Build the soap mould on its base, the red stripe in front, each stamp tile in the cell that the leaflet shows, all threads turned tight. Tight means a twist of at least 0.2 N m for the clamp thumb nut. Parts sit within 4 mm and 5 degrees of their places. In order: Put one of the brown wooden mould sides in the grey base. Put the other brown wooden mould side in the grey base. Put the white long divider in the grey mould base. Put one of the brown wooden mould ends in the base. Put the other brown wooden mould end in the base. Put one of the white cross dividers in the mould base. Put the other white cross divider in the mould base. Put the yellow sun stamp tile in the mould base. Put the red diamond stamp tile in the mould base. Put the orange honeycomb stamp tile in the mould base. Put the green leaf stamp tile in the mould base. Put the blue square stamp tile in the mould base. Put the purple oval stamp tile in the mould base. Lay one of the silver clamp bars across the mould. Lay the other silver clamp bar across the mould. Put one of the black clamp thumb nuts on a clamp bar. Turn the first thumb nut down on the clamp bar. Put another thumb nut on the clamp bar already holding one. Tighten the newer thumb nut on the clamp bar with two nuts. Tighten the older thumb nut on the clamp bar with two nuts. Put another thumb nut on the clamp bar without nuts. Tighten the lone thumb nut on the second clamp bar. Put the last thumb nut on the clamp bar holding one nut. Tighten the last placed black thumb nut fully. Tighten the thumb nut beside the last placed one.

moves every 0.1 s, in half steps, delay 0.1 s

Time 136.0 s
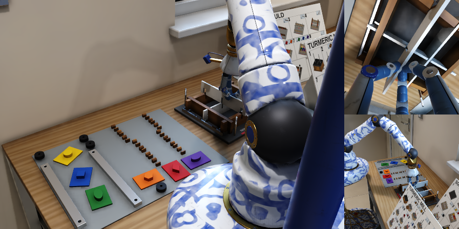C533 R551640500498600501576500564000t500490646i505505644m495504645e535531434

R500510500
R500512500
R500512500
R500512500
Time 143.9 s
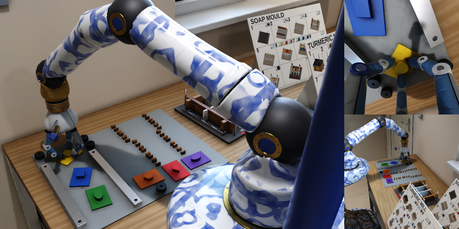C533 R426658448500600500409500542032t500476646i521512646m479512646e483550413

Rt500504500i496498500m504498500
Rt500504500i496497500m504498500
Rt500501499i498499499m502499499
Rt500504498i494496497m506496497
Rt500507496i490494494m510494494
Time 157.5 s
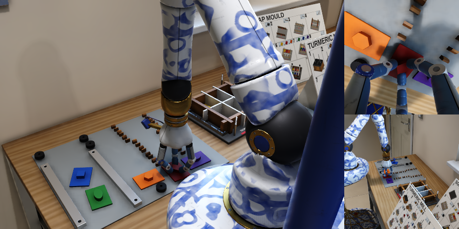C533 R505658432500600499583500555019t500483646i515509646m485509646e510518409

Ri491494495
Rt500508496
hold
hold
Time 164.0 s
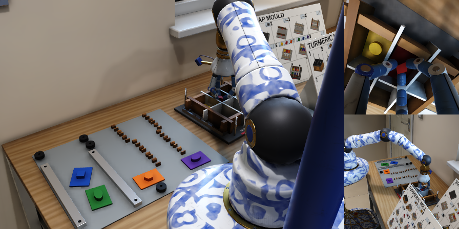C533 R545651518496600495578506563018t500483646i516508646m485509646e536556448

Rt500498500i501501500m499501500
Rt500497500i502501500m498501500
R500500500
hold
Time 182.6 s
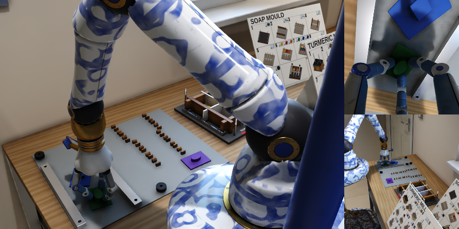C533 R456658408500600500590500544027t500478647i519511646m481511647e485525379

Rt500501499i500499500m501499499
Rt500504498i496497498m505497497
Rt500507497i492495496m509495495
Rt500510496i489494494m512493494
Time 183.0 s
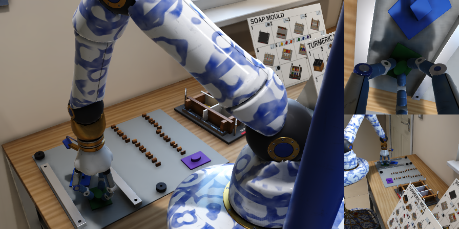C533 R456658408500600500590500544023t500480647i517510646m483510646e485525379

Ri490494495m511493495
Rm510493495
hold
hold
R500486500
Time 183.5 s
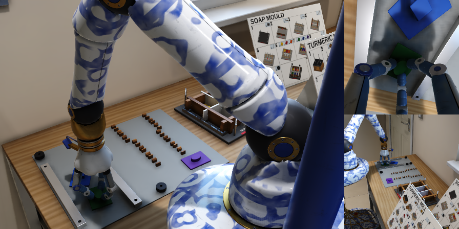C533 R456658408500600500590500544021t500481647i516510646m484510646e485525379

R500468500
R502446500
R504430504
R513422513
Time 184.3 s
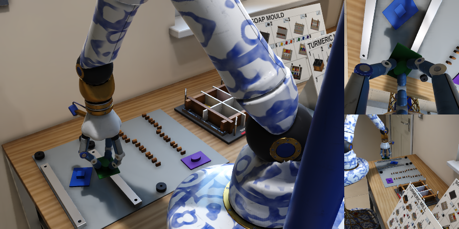C533 R461637413499600500590501545021t500481647i516510646m484510646e500512376

R578494575500494498500
R580500574502494500500
R580500574502494500500m509492496
R578500575500494500500
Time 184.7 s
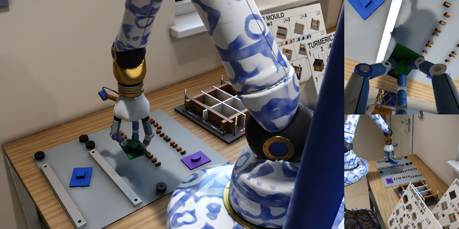C533 R480635430499600500587501549021t500481647i516510646m484510646e507510384

R578500575500494498500
R580500574502494498500
R580500574502494500500
R578500575500494500500
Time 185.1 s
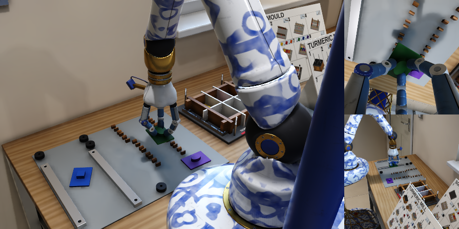C533 R496635446500600500585500553021t500481647i516510646m483509647e511510394

R578500577500494500500
R580500574502494500500
R580498574502494500500
R580498574502492500500
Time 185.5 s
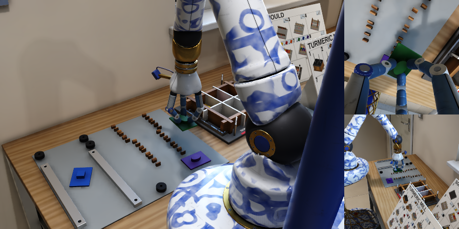C533 R511635460499600500583501556021t500481647i516510646m483509647e516512405

R578500575
R578500575502494498500
R580500574500494498500i492493496m510493494
R580500574500494500500
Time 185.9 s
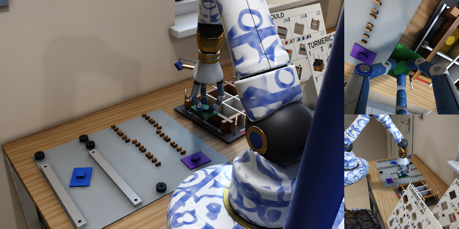C533 R530635477500600500579500561021t500481647i516510646m483509647e522517416

R575502571502494500500
R562516558502494500500
R547530544502496500500
R527536525
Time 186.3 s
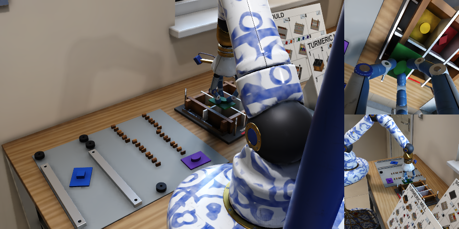C533 R544637491500600499577501564021t500481647i516509646m484509646e529524427

R509532511
R500520502
hold
hold
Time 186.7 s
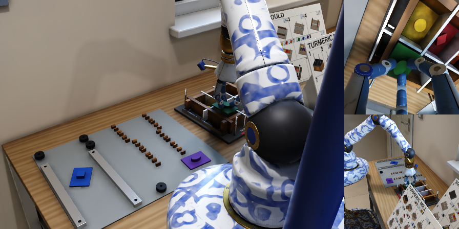C533 R546643493500600500577500564021t500481647i516509646m484509646e530529432

hold
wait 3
R500500500498498502500m508493496
R502502502496498504500
hold
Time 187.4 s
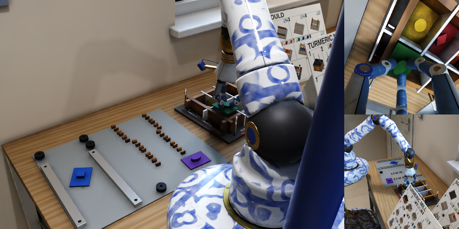C533 R546643493500600500577500564021t500481647i516509646m484509646e531529432

R502502500496500502500
R500502500496500502500
R500506502496500502500
R500506500
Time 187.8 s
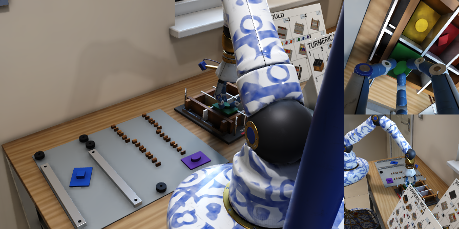C533 R547643494497600497576504565021t500481647i516509646m483509646e532530433

R500508500
R500510500
R500512500
R500510500
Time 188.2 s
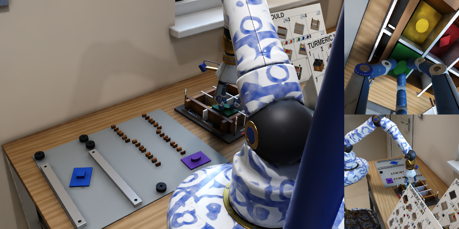C533 R547645494497600496576505565021t500481647i516509646m483509646e532532434

R502510500
R502510500
R500512500
R500510500
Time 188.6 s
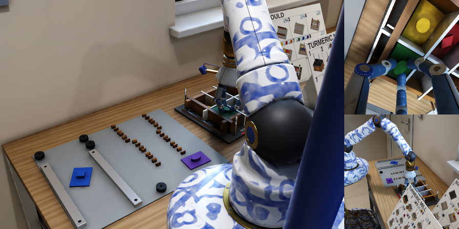C533 R547647494496600496576505565021t500481647i516509646m483509646e533533435

R500510500
R500510500
hold
hold
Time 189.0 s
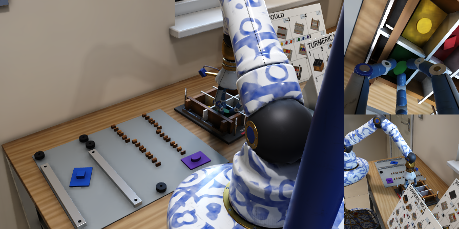C533 R547650494496600496576505565021t500481647i516509646m483509646e533534436

hold
Rt500505498i496497498m504496498
Rt500500501i499500500m501500500
Rt500499500i501500500m499500500
Rt500499500i502501500m499501500
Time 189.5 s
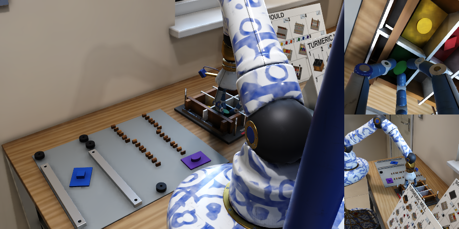C533 R547650494496600496576505565023t500480647i517510646m483509647e533534436

Rt500498499m498501500
Ri502501500
Rt500498500i502501500m498501500
Rt500498500
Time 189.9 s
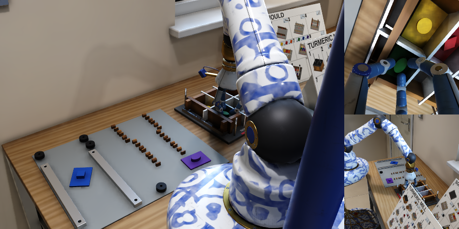C533 R547650494496600496576505565026t500478647i518510646m481510647e533534436

Rt500498500
R500498500i501501500m498502500
R500496500t500498500
hold
R500496500i499500500
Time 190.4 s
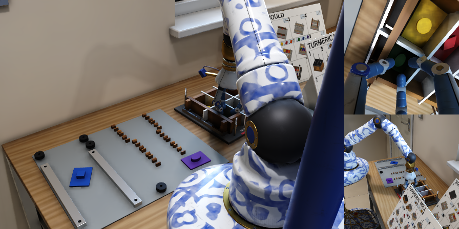C533 R547650494497600496576505565030t500477646i520511646m479511646e533534436

R500496500
R500496500t500499501m501500500
R500496500t500500501
R500488500t500501500m501499500
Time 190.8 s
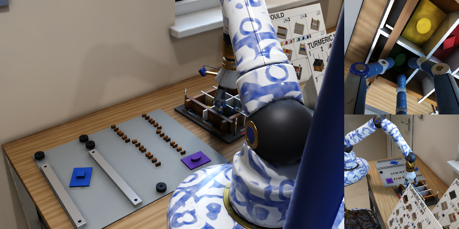C533 R547649494496600496576505565031t500476646i519511646m479512647e533534436

R500472498
R493454495i501500500
R479440486500502500500
R455446470500508500500i501501501m500501500
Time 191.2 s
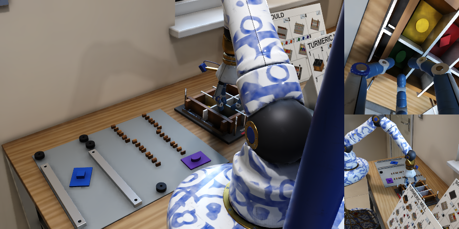C533 R546643493496600497576505565029t500477646i519511646m480511647e532531434

R427468453500514500500
R408488443498516498500
R401496437498516498500
R401498437500516498500
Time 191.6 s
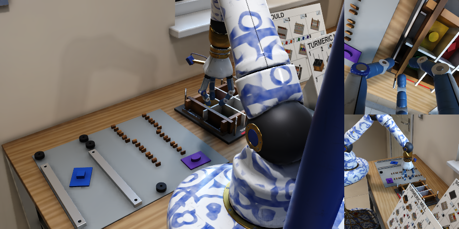C533 R535636486496600497580505559030t500477646i520512647m480512647e525522424

R403498437500518498500
R401500437500518498500
R401500437500516500500
R401500437498516500500
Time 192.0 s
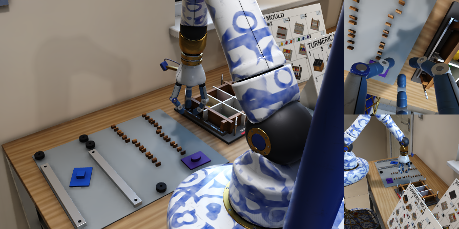C533 R512636472498600498588503548030t500477646i520512647m480512647e515518413

R401498437500516500500
R401500437500516498500
R403500437500516498500
R404502439500518500500
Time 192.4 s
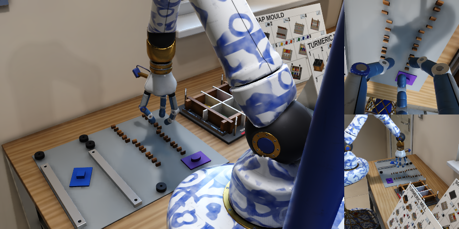C533 R491636458498600499593502537030t500477646i520512647m480512647e506516402

R403502437500518500500
R403508437500516500500
R403514437500516500500
R404524439500516500500
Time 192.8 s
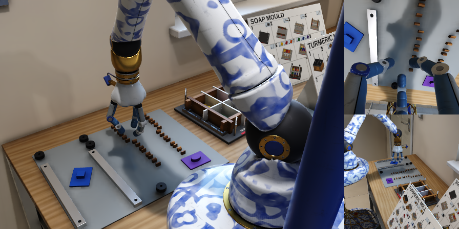C533 R471637445499600499597501525030t500477646i520512647m480512647e498518393

R406532439500516500500
R412538444500516500500
R423540451502514500500
R438536460502510500500
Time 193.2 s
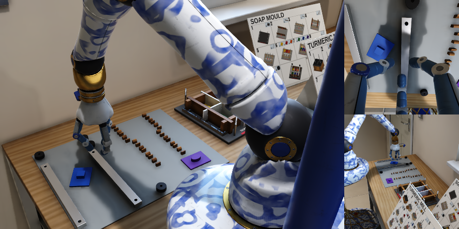C533 R451643433500600499599500513030t500477646i520512647m480512647e487525385

R455528470500508502500
R474516482
R489506495
R498500498500500500500
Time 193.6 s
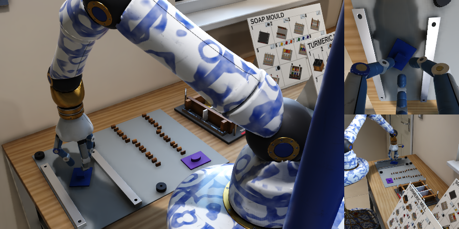C533 R441649426500600500600500507030t500477646i520512647m480512647e481531381

hold
hold
R502510502
R502522500
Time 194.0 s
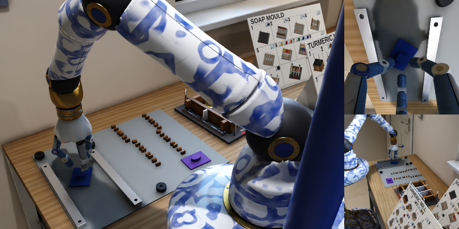C533 R441649426500600500600500507030t500477646i520512647m480512647e480531381

R500528500
R500528500
R500526500
R500524500
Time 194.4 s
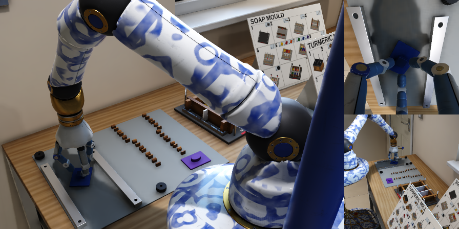C533 R441654426500600500600500507030t500477646i520512647m480512647e478534382

R500516500
R500508500
R500502500
hold
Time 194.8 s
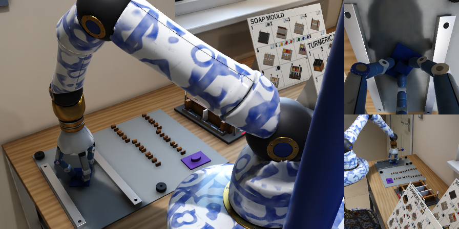C533 R441658426500600500600500507030t500477646i520512647m480512647e477537383

Rt500502500i497498500m502498500
Rt500505500i495497500m504497500
hold
Rt500505500i495497500m504498500
Rt500501500i497498499m502499499
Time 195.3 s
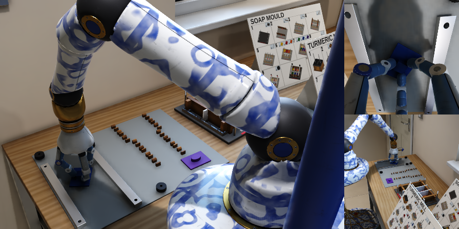C533 R441658426500600500600500507023t500481647i517510647m482510647e477537383

Rt500504498i493496497m506497497
Rt500507496i489494494m511494494
Rt500509496i488493493m512494494
Ri489494494
Rt500507497
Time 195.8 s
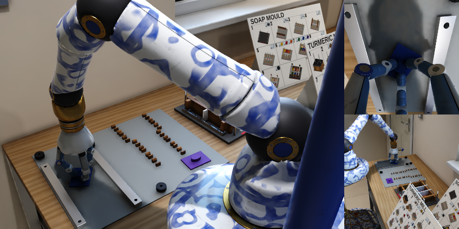C533 R441658426500600500600500507020t500482646i516509646m483509646e477537383

hold
hold
R500484500
R500466500
R502444500
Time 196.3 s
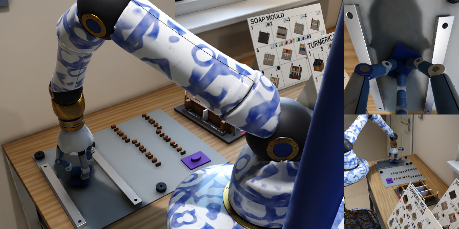C533 R441657426500600500600500507020t500482646i516508646m483509646e478536383

R506428503
R517420512500498500500
R532424523500494500500
R556442539500490500500
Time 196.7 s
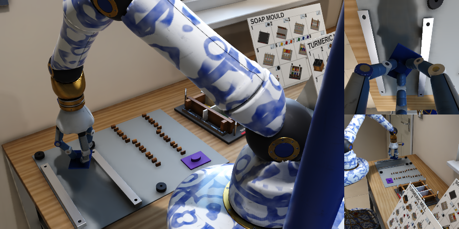C533 R443641428499600500600501508020t500482646i516508646m483509646e483528380

R579464550500488498500
R590484557500488498500i489496495
R592496561500486498500
R592500561500486500500
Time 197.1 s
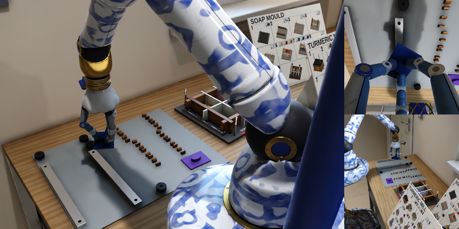C533 R457635437499600500599501516020t500482646i516509646m483509646e493520385

R592500561500486500500
R592500561500486500500
R592498561500486498500
R594498561500486498500
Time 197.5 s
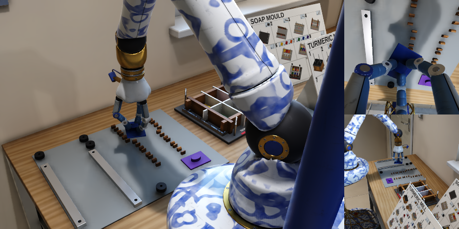C533 R479635451499600500596501527020t500482646i515509646m483509646e500517394

R592500561502486500500
R592500561502486500500
R592500561500486500500
R592500561500486498500
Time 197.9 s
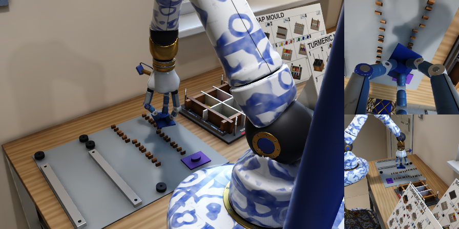C533 R499635464499600500593501537020t500482646i515509646m483509646e508516404

R594500561500486498500
R592498561502486500500
R592500561502486500500
R592500559500486500500
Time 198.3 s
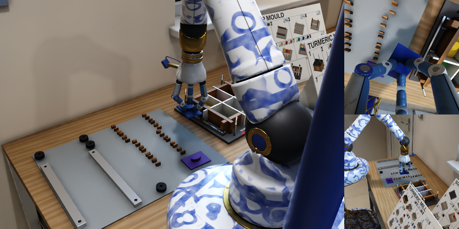C533 R518635477499600500589501546020t500482646i515509646m483509646e516518414

R592500561500486500500
R594500561502486500500
R592500561502486500500
R592500559502486500500
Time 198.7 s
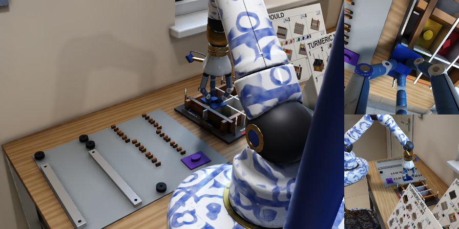C533 R535635488499600500584501554020t500482646i515509646m483509646e525523424

R588502558500486500500i488496495m512495495
R575514549500488500500
R558528538502490500500
R532536521
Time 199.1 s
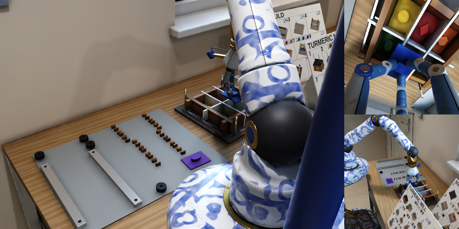C533 R554636500499600499578501562020t500482646i515509647m483509646e535530434

R513534509
R502520502
hold
hold
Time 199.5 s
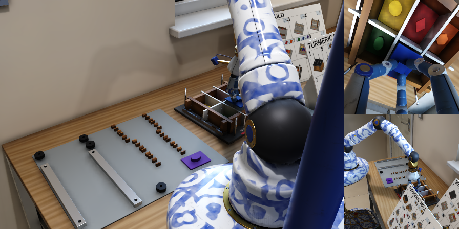C533 R558642503499600500577501564020t500482646i515509647m483509646e538535438

hold
R500500500
R500502500500498500500
R500504502
R500504502498496500500
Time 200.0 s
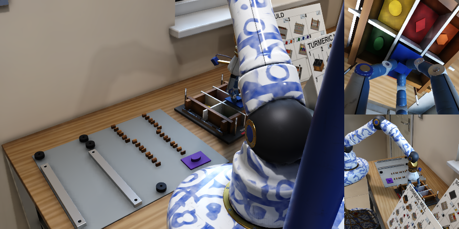C533 R558643503499600500576500565020t500482646i515509647m483509646e538535438

R500504500
R500508500498498500500
R500510500
R500512500
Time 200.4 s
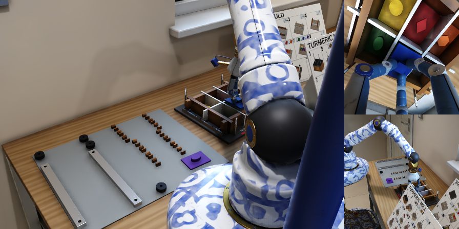C533 R558644503499600499575501566020t500482646i515509647m483509646e538536439

R500510500i488496494m513495494
R500510500
R500510500
R500510500
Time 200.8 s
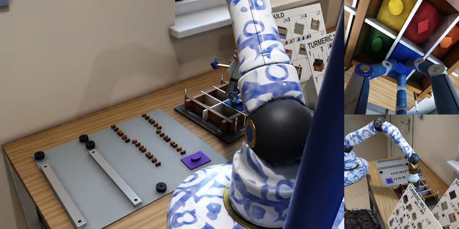C533 R558646503499600499575502566020t500482646i515509646m483509646e538538440

R500510500
R500510500
R502510500
R502508500
